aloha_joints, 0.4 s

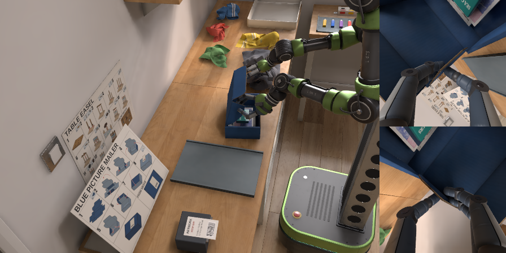R joints -19 -13 95 -22 -48 -28, 523 -71 180, 76 48 -43, -5 71 70, 11, tips 0 -13 144, 12 10 144, -12 18 146. L joints -29 -19 100 -38 -67 10, 474 135 180, 90 -7 -43, -28 66 -70, 4, tips 0 11 142, 12 -4 142, -12 -15 146. Torso joints 826. Base. Camera 138 1261 1221, 34 -64 -70, -92 -38 -10
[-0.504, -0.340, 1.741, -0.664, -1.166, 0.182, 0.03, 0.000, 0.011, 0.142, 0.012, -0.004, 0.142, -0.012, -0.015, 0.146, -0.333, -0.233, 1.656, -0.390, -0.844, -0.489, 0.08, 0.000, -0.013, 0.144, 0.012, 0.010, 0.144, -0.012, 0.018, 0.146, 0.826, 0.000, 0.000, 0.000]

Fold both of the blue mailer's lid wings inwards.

[-0.623, -0.363, 1.627, -0.861, -1.098, 0.484, 0.00, 0.000, 0.000, 0.139, 0.012, 0.000, 0.141, -0.012, 0.003, 0.139, -0.334, -0.283, 1.570, -0.532, -0.593, -0.314, 0.00, 0.000, 0.000, 0.138, 0.012, 0.004, 0.142, -0.012, 0.001, 0.140, 0.825, 0.000, 0.000, 0.000]
